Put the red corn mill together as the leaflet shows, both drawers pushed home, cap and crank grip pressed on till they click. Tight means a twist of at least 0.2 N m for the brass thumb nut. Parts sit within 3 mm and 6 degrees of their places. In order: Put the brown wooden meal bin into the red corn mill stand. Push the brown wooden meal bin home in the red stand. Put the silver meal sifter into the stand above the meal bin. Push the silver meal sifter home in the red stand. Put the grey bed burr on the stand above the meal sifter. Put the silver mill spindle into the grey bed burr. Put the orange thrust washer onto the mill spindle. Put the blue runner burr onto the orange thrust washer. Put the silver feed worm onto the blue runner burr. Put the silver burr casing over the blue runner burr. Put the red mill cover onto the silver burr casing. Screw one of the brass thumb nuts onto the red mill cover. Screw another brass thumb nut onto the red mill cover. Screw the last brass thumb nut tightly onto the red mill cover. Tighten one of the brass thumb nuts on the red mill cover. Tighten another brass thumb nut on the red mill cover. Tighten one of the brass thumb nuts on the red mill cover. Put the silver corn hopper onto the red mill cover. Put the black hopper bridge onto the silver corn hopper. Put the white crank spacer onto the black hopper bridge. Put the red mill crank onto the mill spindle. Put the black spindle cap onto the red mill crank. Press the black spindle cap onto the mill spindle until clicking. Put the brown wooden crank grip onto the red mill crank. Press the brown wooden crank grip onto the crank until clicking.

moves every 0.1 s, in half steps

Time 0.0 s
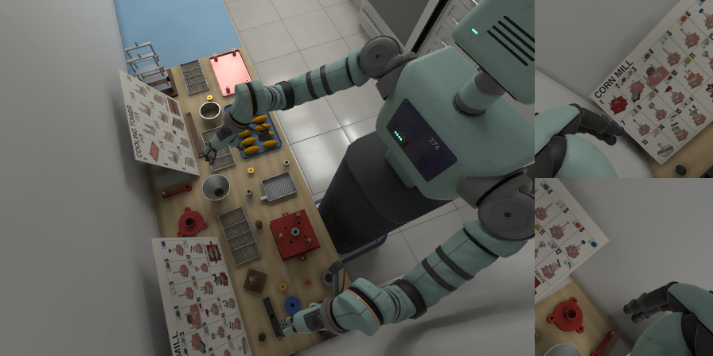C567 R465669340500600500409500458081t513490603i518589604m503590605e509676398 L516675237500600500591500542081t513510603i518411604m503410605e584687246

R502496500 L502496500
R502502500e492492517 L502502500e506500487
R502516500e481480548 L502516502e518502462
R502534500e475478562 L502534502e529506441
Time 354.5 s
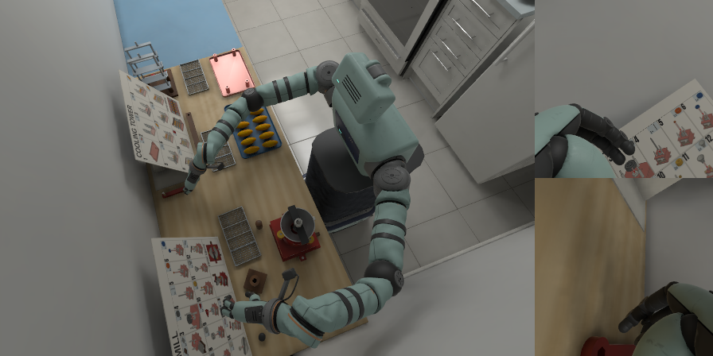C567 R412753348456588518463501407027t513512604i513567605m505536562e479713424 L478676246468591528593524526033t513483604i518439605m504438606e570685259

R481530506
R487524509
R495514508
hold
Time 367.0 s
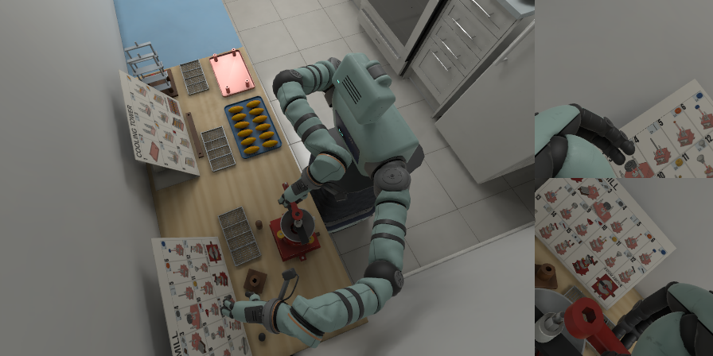C567 R513692311500600499406500465012t514528603i517553605m504553605e511656391 L478676246468591528593524526033t513483604i518439605m504438606e570685259

R502498500502498500500
hold
hold
hold
hold
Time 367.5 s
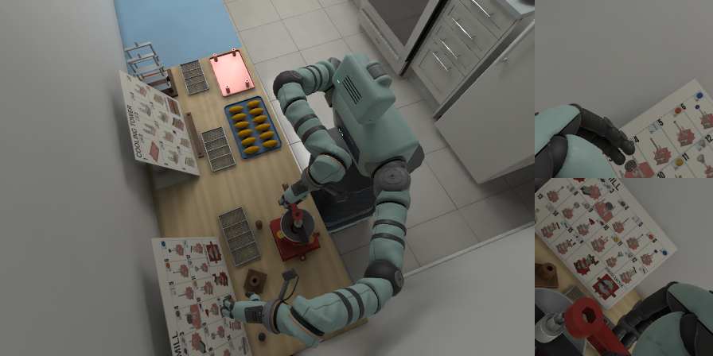C567 R513692311500600500407500464012t514528603i517553605m504553605e511656390 L478676246468591528593524526033t513483604i518439605m504438606e570685259

R504496504e518476504
Re533456512
Re539454512
R502494500e536468502
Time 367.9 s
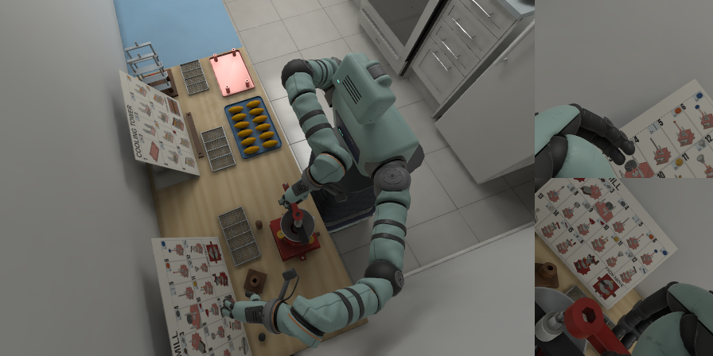C567 R514692311500600500407500464012t514528603i517553605m504553605e517648393 L478676246468591528593525526033t513483604i518439605m504438606e570685259

R503496492504496502500e528492487
R505498489508492505500
R505498491506494503500
R504496496504496502500
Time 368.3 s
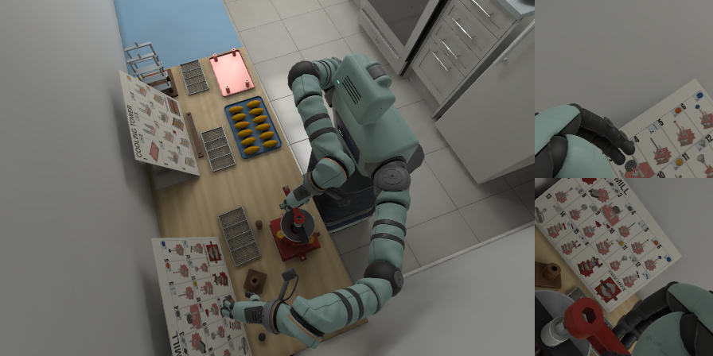C567 R514692308498600505408500460012t514528603i517553605m504553605e522647390 L478676246468591528593524526033t513483604i518439605m504438606e570685259

R502494504
R499494512
R494492519
R491492523
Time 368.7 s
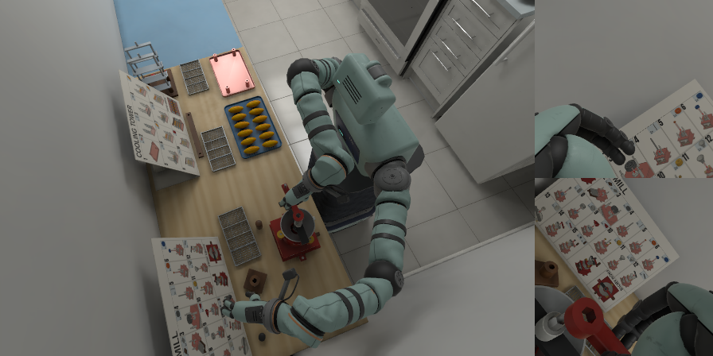C567 R513691310497600505409499459012t514528603i517553605m504553605e521646391 L478676246468591528593524526033t513483604i518439605m504438606e570685259

hold
Rt501520492i500484494m500493497
hold
hold
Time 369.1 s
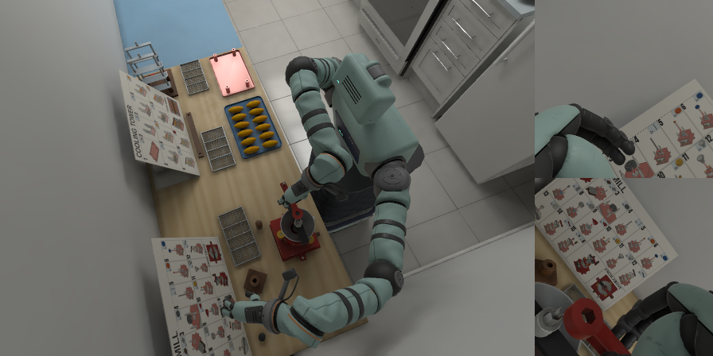C567 R513691311497600505409499459012t514528603i517552605m504553605e520646393 L478676246468591528593524526033t513483604i518439605m504438606e570685259

R507500493500502500500
R509502487500504500500
R509500491
hold
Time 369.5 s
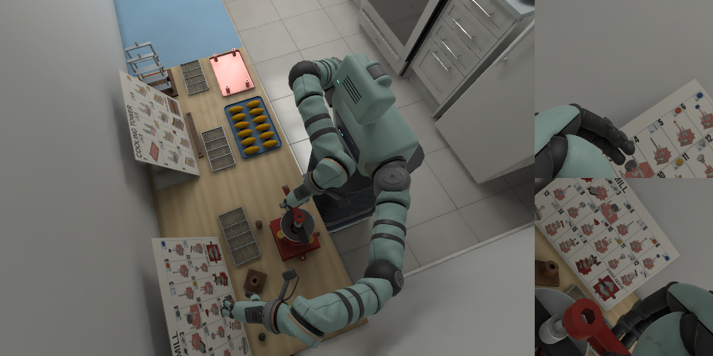C567 R514692309497600506408499461012t513528603i518552605m504553605e522647390 L478676246468591528593524526033t513483604i518439605m504438606e570685259

hold
hold
hold
R502496500
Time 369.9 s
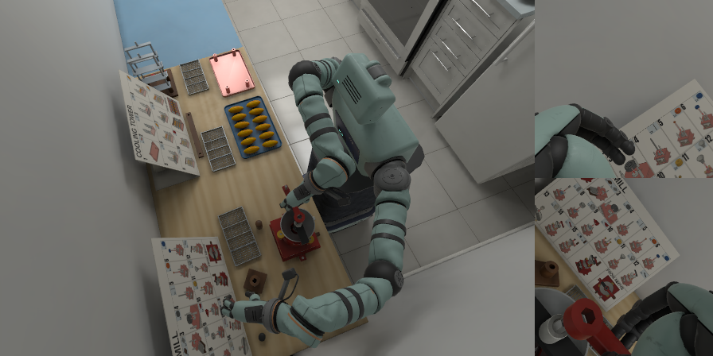C567 R514692309497600505408499461012t513528603i518552605m504553605e522647390 L478676246468591528593524526033t513483604i518439605m504438606e570685259

R504496498500502500500e509502491
R502496502e509498495
R499494510
R496492518
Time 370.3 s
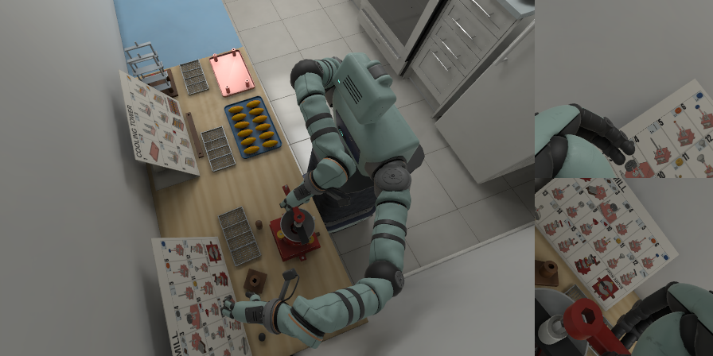C567 R514692309497600506408499462012t513528603i518552605m504553605e523646390 L478676246468591528593524526033t513483604i518439605m504438606e570685259

R493492523
R496494518
hold
hold
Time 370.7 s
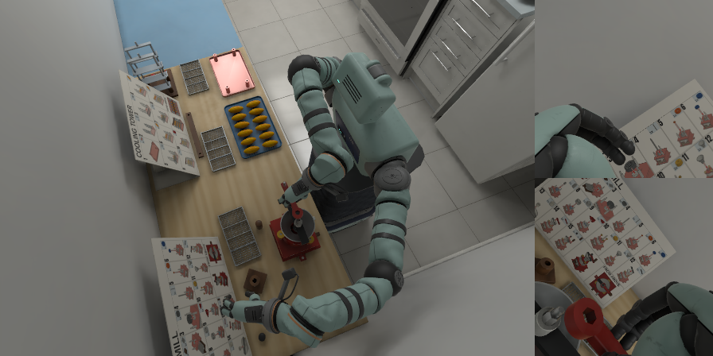C567 R513691312497600505408499462012t513528603i518552605m504553605e522644393 L478676246468591528593524526033t513483604i518439605m504438606e570685259

hold
R505498494504502504500
R505498492
R504498496502500500500
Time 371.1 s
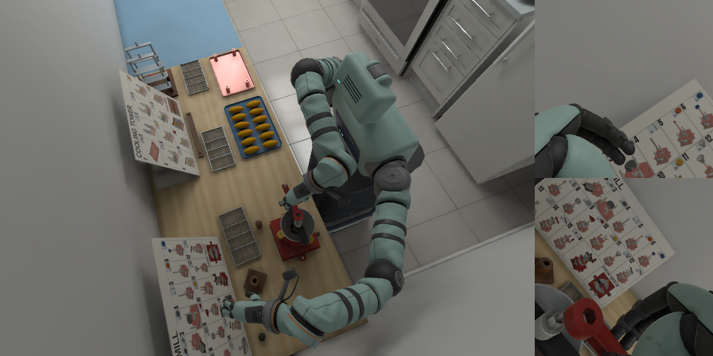C567 R514691310496600507407499463012t513528603i518552605m504553605e524645390 L478676246468591528593524526033t513483604i518439605m504438606e570685259

R502496502
hold
hold
hold
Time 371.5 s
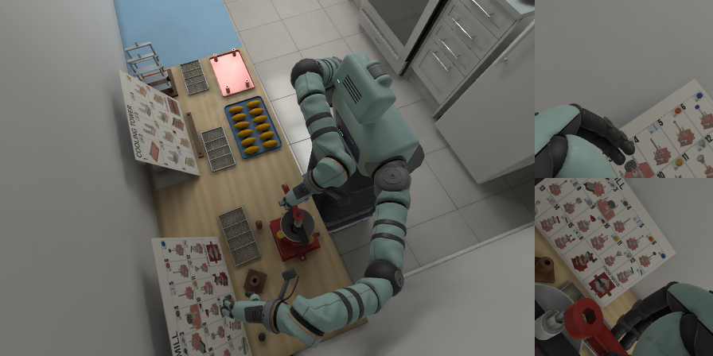C567 R514691310496600508407499462012t513528603i518552605m504553605e524645390 L478676246468591528593524526033t513483604i518439605m504438606e570685259

Re491512495
Rt503521492i499485494
Re491512495
hold
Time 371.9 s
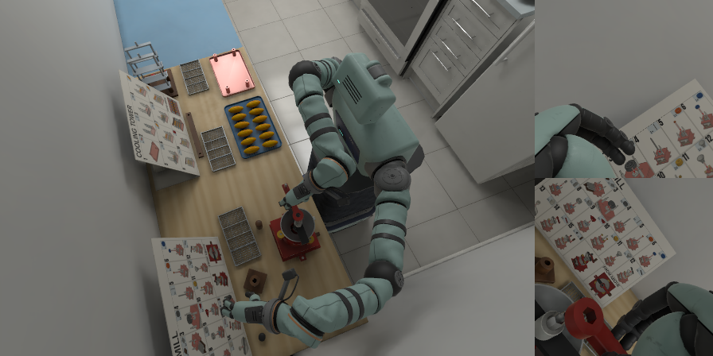C567 R514691310496600508407499462012t513528604i517552605m504553605e522647390 L478676246468591528593524526033t513483604i518439605m504438606e570685259

hold
hold
hold
R498496504 B500499502
B499498503
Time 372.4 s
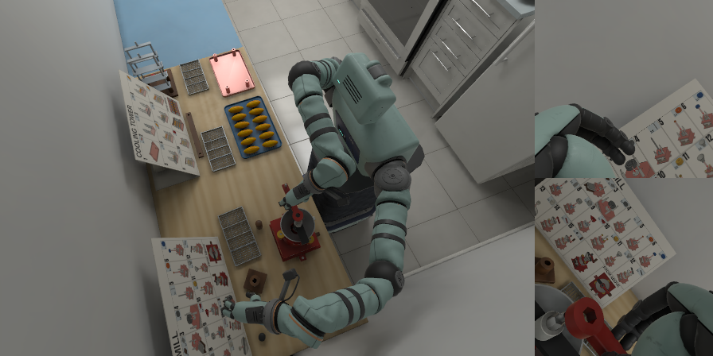C567 R514691310496600508407499462012t513528604i517552605m504553605e522647390 L478676246468591528593524526033t513483604i518439605m504438606e570685259

R495496506500502502500 B499498504
R495496508500504502500 B499498505
R493496505 B498497507
R492498503500502500500 B498497508
